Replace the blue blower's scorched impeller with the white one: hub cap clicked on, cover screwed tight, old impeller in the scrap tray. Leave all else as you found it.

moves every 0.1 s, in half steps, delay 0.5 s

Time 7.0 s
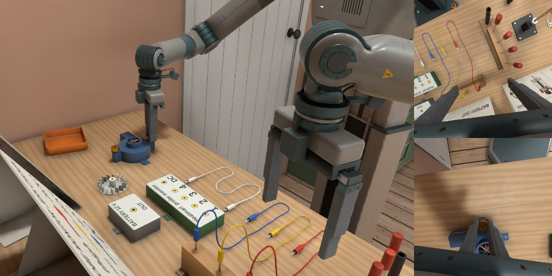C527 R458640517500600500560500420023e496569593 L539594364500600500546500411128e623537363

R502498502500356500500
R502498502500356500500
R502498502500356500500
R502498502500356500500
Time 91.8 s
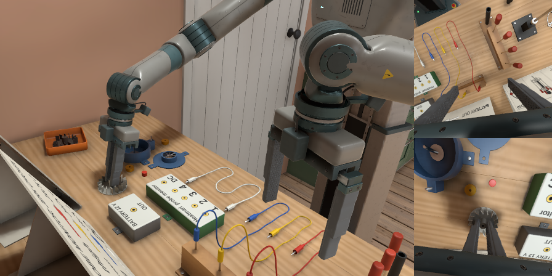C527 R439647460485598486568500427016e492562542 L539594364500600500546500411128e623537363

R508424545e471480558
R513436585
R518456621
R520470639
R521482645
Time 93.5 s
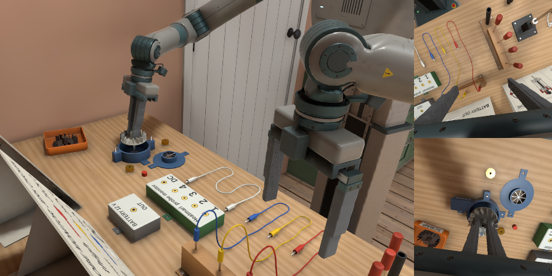C527 R446633505485598486568500427016e490562593 L539594364500600500546500411128e623537363

hold
hold
hold
R502498500
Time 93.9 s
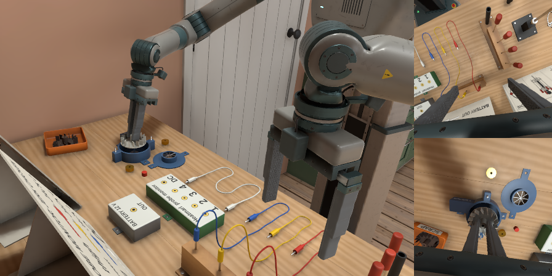C527 R445635505485598486568500427016e490562593 L539594364500600500546500411128e623537363

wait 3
R502502502
R502504502
R502510502
R502512502
R502510502e498498496
R500506502
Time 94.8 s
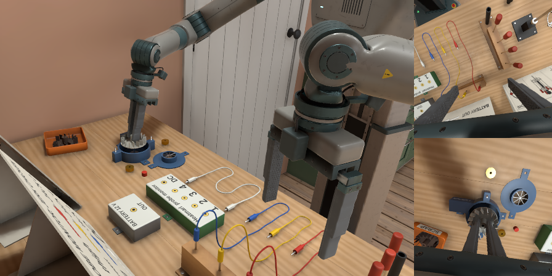C527 R446635505485598486568500427016e490562592 L539594364500600500546500411128e623537363

hold
hold
hold
R502512502
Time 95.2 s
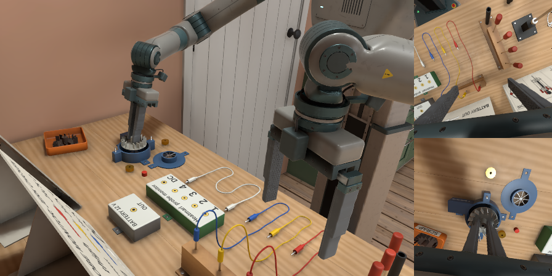C527 R446637505485598486568500427016e490563592 L539594364500600500546500411128e623537363

R502526502
R502534502
R502532502
R500526502
R500518502
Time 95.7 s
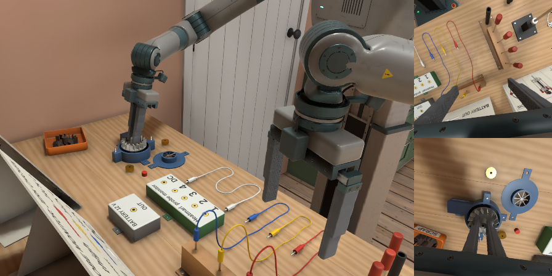C527 R446637505485598486568500427016e490562592 L539594364500600500546500411128e623537363

R500510502
hold
hold
hold
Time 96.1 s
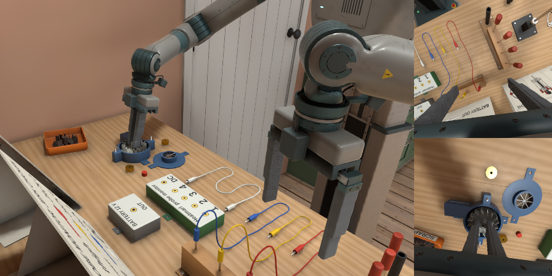C527 R446643505485598486568500427016e491565591 L538594364500600500546500411128e623537363

hold
R502500502500500500510
hold
hold
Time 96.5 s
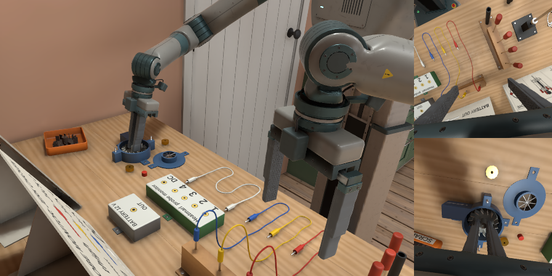C527 R446645505485598486568500427016e492565591 L539594364500600500546500411128e623537363

hold
R500494502
R500472502
R500448502
R500428500
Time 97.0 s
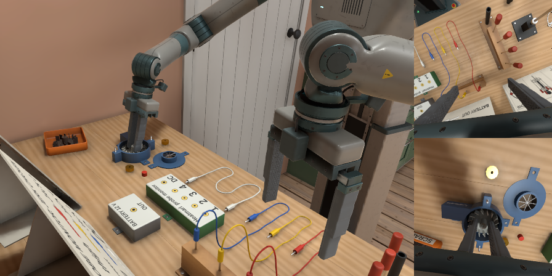C527 R446645505485598486568500427026e492565591 L538594364500600500546500411128e623537363

R503424496
R520434465505500493500
R537452431511500489506
R549474399514500484500
R556496386518500484500
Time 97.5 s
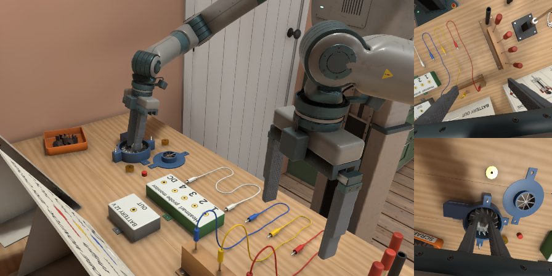C527 R446640505485598486568500427026e491563592 L538594364500600500546500411128e623537363

R558518384518500482500
R555538394516500484500
R539564426511500489500e519512385
R521580463e521516427
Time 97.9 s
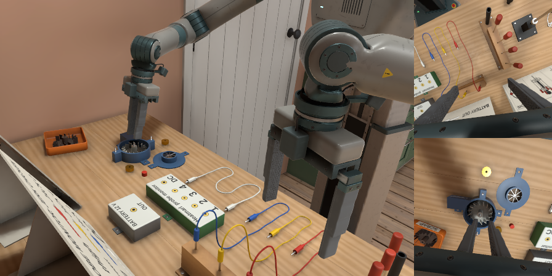C527 R448631500487598488568500427033e488561588 L539594364500600500546500411128e623537363

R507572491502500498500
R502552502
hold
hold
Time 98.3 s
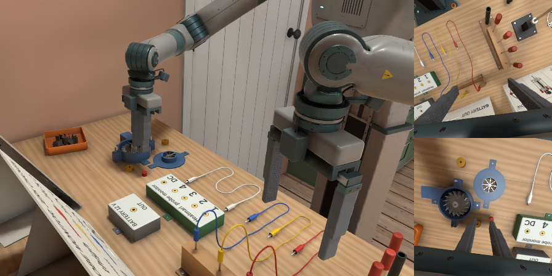C527 R457633481497600497568500427032e487562564 L538594363500600500546500411128e623537363

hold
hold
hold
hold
